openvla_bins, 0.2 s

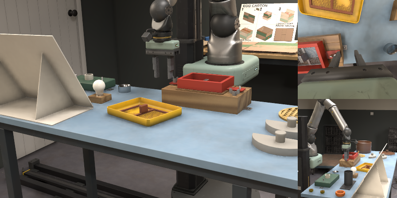R 52 -86 1363, 4 96 27, -84 -11 53, 44. Base. Camera 385, -4 -96 -28

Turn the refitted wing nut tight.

136 125 137 128 128 128 101 128 128 128
